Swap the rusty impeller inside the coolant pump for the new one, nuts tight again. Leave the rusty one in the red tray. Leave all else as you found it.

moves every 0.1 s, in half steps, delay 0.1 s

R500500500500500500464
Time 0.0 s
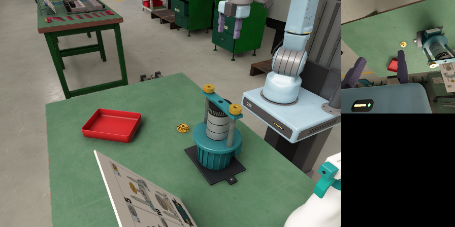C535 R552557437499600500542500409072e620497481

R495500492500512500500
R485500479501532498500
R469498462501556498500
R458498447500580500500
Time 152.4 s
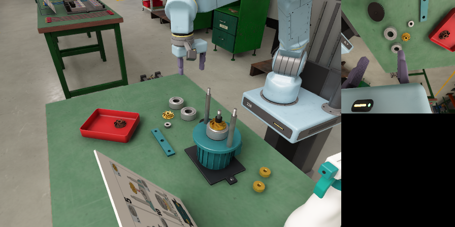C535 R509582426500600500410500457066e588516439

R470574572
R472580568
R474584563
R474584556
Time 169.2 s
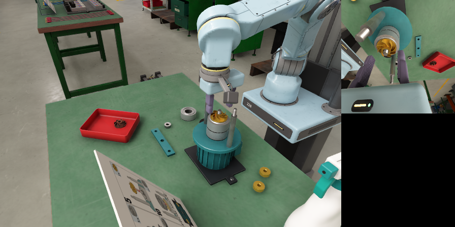C535 R526583376500600500410500456052e595527419

R484446554500468500500
R474472578500452500500
R470496595500440500500
R461522594500432500500
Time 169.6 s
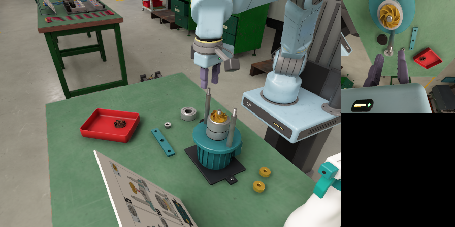C535 R522573389500600500426500433031e593520428

R458542587500428500500
R455560573500428500500
R455574560500428500500e459508516
R455584545500432500500e455520506
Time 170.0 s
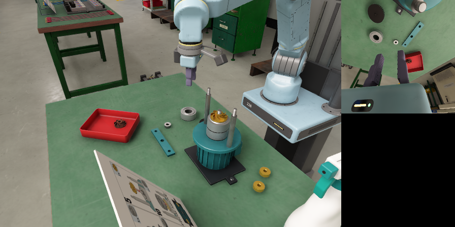C535 R513583407500600500471500404031e587516439

R455590534500436500500
R454594530500440500500
R458596525500444500500
R464598520499450502500
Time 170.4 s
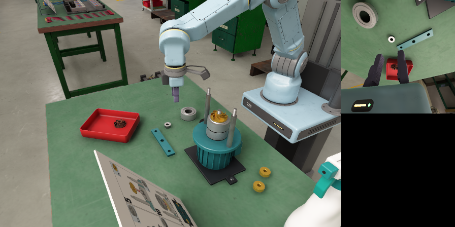C535 R503603414501600500519500402031e576522440

R472596517499460502500
R483580511500476500500
R492556503500490500500
R497530501
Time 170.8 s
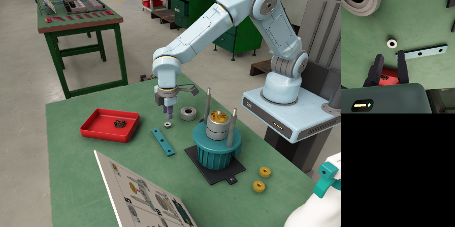C535 R498622417501600500543500410031e565530440

hold
hold
hold
R501520498
R503540499
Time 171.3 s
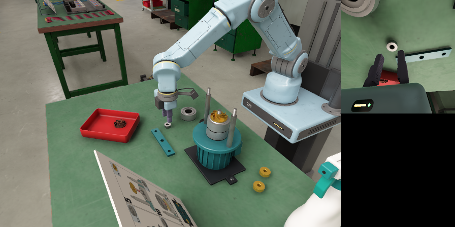C535 R498624418500600500543500410031e564532440

R499544502
R498530506
R499516504
hold
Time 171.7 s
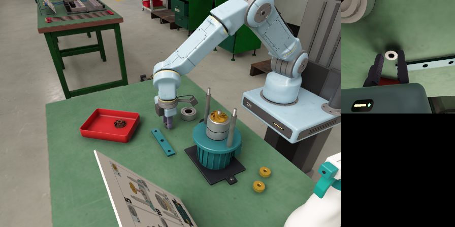C535 R497632418500600500543500410031e561535438

R500500500
R500498500500498500469
hold
hold
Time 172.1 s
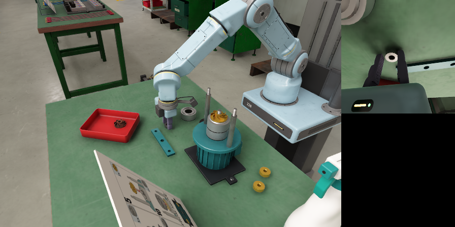C535 R498633418500600500543500410031e561535438

hold
hold
hold
hold
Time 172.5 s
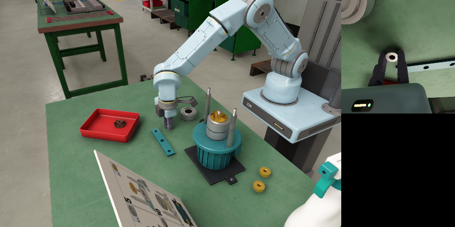C535 R498633418500600500544500410023e561535438

hold
R500480500
R499456497500496500500
R497426490500480500500
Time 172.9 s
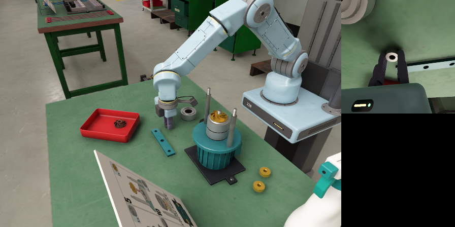C535 R497631418500600500544500410023e562534439

R495410481500462500500
R494402472500438500500
R491406462498420499500
R489406457498410499500e500492511
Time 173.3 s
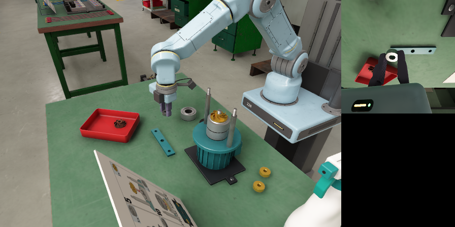C535 R497613414500600500567500426023e565529443

R489408455500406500500
R492412454500408500500
R495416457498408499500
R506424457498406499500
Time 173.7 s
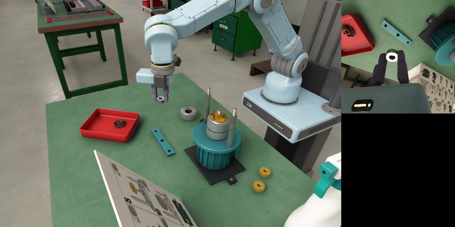C535 R495593405500600500599500485023e564528444

R517432457498406499500
R531446458500406500500
R545458462500404500500
R563468460498402499500
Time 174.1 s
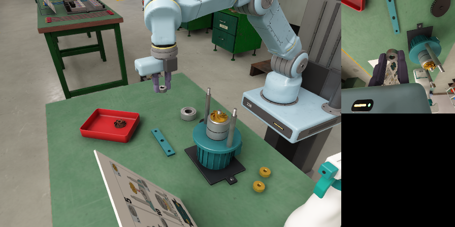C535 R498578396500600500585500552023e564529443

R576480463498404499500
R587490463500404500500
R594498463500406500500
R590510466498412499500
